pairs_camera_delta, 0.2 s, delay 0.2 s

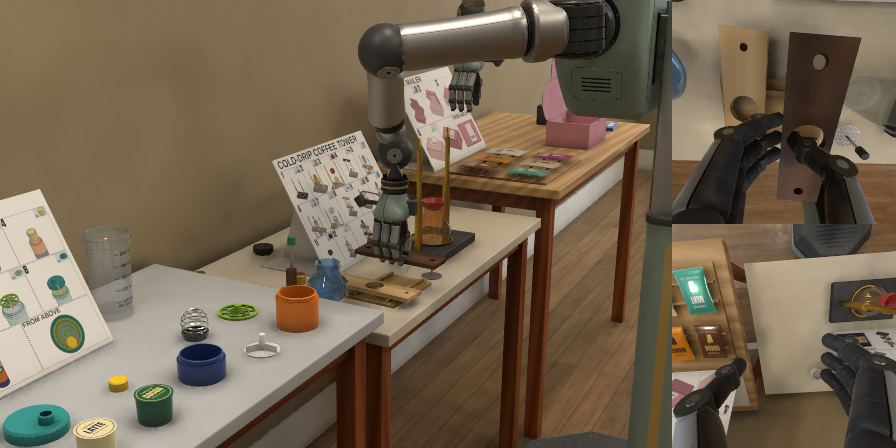R 358 -327 2485, 1 96 28, -50 25 -83, 86, tips 0 -53 145, 23 51 147, 0 51 147, -23 51 147. L 128 70 2039, 1 96 28, 55 -24 80, 3, tips 0 12 144, 23 -9 146, 0 -9 147, -23 -9 146. Base. Camera 732, -1 -96 -29

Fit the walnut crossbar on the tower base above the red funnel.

R: position x=+0 y=+0 z=+0 rotation rx=+0.1 ry=+0.0 rz=+0.0 grip=+1 thumb thumb_x=+0 thumb_y=+0 thumb_z=+0 index index_x=+0 index_y=+0 index_z=+0 middle middle_x=+0 middle_y=+0 middle_z=+0 ring ring_x=+0 ring_y=+0 ring_z=+0 | L: position x=+1 y=-114 z=-27 rotation rx=-0.4 ry=-2.8 rz=-0.6 grip=-3 thumb thumb_x=+0 thumb_y=-15 thumb_z=-7 index index_x=+0 index_y=+6 index_z=-3 middle middle_x=+0 middle_y=+8 middle_z=-3 ring ring_x=+0 ring_y=+8 ring_z=-3 | base forward=+0 left=+0 turn_left=+0.0
